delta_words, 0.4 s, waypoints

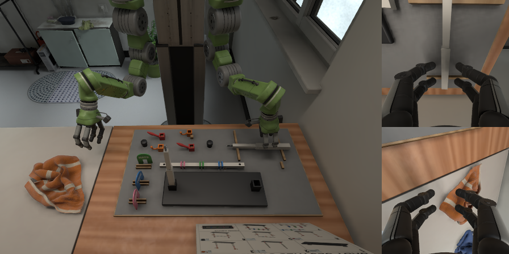R -421 669 506, -17 89 -43, -22 -46 -86, 40, tips 18 -28 147, 18 28 147, -18 28 147, -18 -28 147. L 315 702 539, 22 98 0, 2 -1 100, 38, tips 19 27 146, 18 -27 146, -18 -27 146, -18 27 146. Base. Camera 786, -1 75 66, 100 2 0

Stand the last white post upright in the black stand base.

R right 0 close 1i500500500m500500500r500500500 L left 2 down 31 near 1 tipaway 0 open 1i500500500m500499500r500501500 B500500500
